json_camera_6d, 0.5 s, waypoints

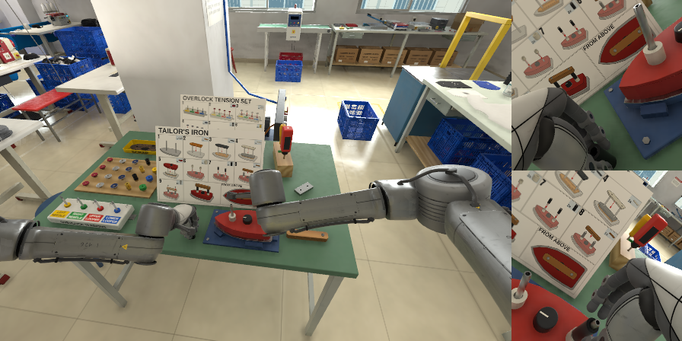R 22 124 727, 0 76 65, 13 -64 76, 30, tips 15 28 134, 26 74 135, 7 75 135, -11 45 64. L -221 209 775, 0 76 65, -13 64 -76, 13, tips 16 -33 135, 26 -61 136, 7 -64 135, -11 -44 72. Base. Head 8 40. Camera 693, 0 -76 -65
{"right": {"position": [0.022, 0.124, 0.727], "rotation": [-0.992, -0.085, 0.095, 0.128, -0.642, 0.756], "gripper": 0.030, "thumb": [0.015, 0.028, 0.134], "index": [0.026, 0.074, 0.135], "middle": [0.007, 0.075, 0.135], "ring": [-0.011, 0.045, 0.064]}, "left": {"position": [-0.221, 0.209, 0.775], "rotation": [0.991, 0.085, -0.098, -0.130, 0.642, -0.756], "gripper": 0.013, "thumb": [0.016, -0.033, 0.135], "index": [0.026, -0.061, 0.136], "middle": [0.007, -0.064, 0.135], "ring": [-0.011, -0.044, 0.072]}, "base": [0.000, 0.000, 0.000], "head": [0.139, 0.700]}

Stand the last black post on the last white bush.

{"right": {"position": [0.051, 0.105, 0.706], "rotation": [-0.992, -0.084, 0.095, 0.127, -0.641, 0.757], "gripper": 0.042, "thumb": [0.014, 0.022, 0.134], "index": [0.026, 0.079, 0.135], "middle": [0.007, 0.080, 0.135], "ring": [-0.011, 0.044, 0.071]}, "left": {"position": [-0.209, 0.172, 0.747], "rotation": [0.991, 0.085, -0.098, -0.130, 0.641, -0.756], "gripper": 0.000, "thumb": [0.017, -0.050, 0.130], "index": [0.024, -0.055, 0.133], "middle": [0.006, -0.055, 0.132], "ring": [-0.011, -0.044, 0.067]}, "base": [0.000, 0.000, 0.000], "head": [0.138, 0.700]}
